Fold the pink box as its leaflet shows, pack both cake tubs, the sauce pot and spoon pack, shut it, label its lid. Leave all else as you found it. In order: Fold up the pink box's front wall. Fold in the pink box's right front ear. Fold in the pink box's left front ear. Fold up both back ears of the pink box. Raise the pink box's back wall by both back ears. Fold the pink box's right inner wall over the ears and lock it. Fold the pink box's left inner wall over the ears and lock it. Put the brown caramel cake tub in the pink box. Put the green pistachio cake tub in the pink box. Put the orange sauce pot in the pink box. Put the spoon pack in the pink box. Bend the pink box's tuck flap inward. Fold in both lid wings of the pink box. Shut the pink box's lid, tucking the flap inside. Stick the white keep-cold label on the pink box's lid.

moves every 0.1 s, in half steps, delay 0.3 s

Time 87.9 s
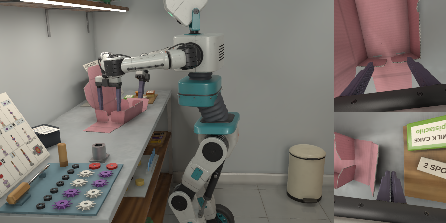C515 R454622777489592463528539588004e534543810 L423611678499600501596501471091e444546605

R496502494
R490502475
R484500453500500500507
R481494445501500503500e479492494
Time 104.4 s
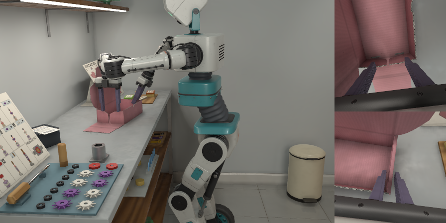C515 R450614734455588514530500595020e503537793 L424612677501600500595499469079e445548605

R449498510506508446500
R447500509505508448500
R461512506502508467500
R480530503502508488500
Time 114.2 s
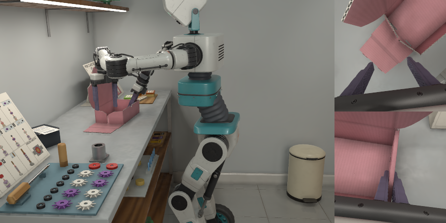C515 R440627736454588512525500597009e502544792 L422604656500600501572500569091e451544586

R507502498500502500500 L476524491502468501500
hold
L500500500500498500500
L499500502500500500500
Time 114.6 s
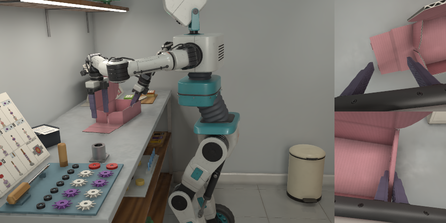C515 R443627735455588513529500596009e502545792 L415611652502600503534496594091e452548585

L499500502
L500504500
L498532495
L497560492
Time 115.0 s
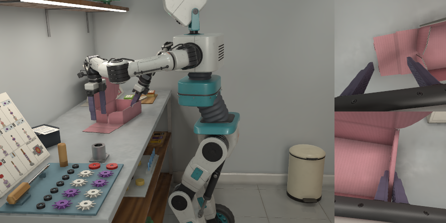C515 R443627735455588514530500596009e502545792 L414612651501600503529496596091e452548585

L496566494
L498560495
L497550497
L500538500500500500488
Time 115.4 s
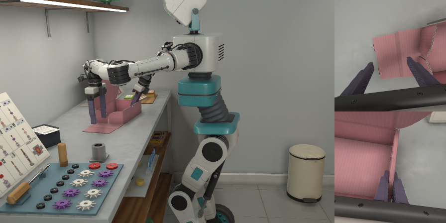C515 R443627735455588514530500596009e502545792 L413619651501600503530497595091e452551585

L500522504
L503516510500500500485
hold
hold
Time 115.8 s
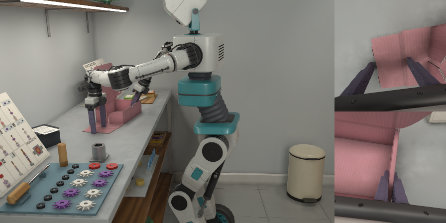C515 R443627735455588514529500596009e502545792 L413629650501600503530497595091e453555585

hold
L502516505497500501500
L504510506486500503500
L503504508471500508500e478492545
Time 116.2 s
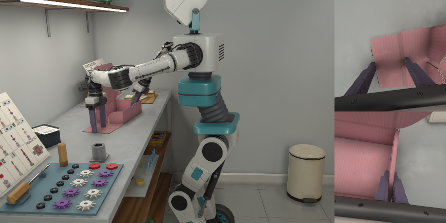C515 R443627735455588514530500596009e502545792 L413629650501600503529497596079e453555586

L505500508464500510500
L505500508464500510500
L505500510464500510500
L506498513467500508500
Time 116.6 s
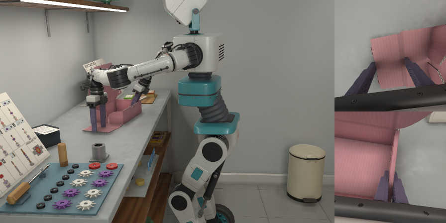C515 R443627735455588514530500596009e502545792 L413628651497600493529507595079e450554590

L507492516488500504500
L508484518510500497500
L508474518522500493500
L507468520524500492496
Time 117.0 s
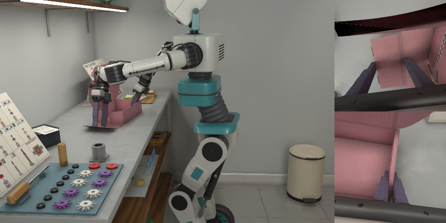C515 R443627736455588514530500595009e502544792 L413625652490594467528534590077e446552604

L507474520524500492500e507484466
L505480519527500491500e509490467
L506480517527502491500
L507482520527502491482
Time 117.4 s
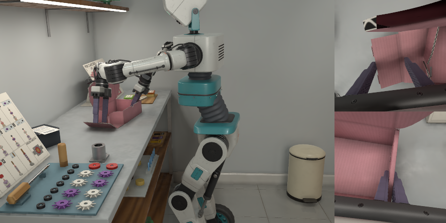C515 R443627736455588514530499596009e502544792 L414620654493597478528523593077e446551599

L507482520528500489500
L508484524530500490490
L508490529526498493500
L509490527519498495460
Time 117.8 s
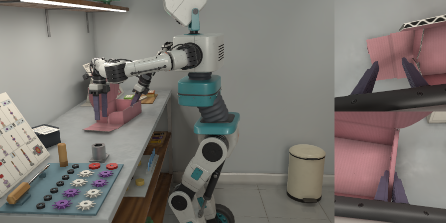C515 R443627735455588514529500596009e502545792 L415616658499600496530504595056e449550592

L502466505512500496500
L493442478510502497500
L486454454510500495500
L480482436510500495500
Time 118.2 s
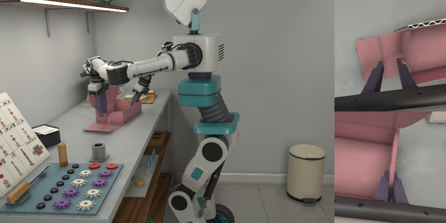C515 R443627735455588514529500596009e502545792 L417613663504599515529484594025e451551588

L475506426512500496500
L476522424512500496500
L480538434512500496500e530506460
L485554451512500496500
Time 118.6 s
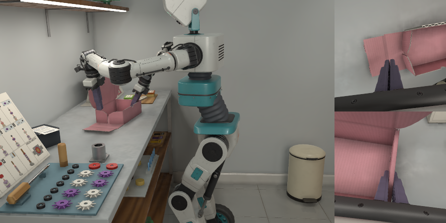C515 R443627735455588514529500596009e502545792 L414604654507597523529476593002e455549580

L491572469512500496500
L494578483510500497500
L497552492
hold
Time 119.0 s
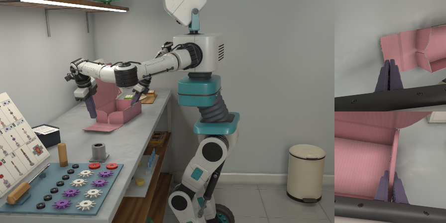C515 R443627735455588514529500596009e502545792 L410612640510594533528466590002e462551571

L500500500500500500500
L500500500
hold
L499500502500500500540
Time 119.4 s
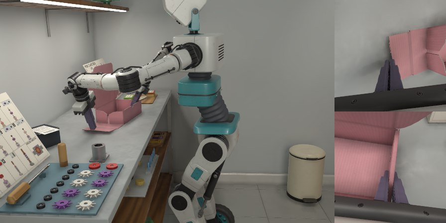C515 R443627735455588514529500596009e502545792 L409623638511592537527461588002e463555570

L500500500500500500540
L500500500500500500540
L500500500500500500540
L500500500500500500535
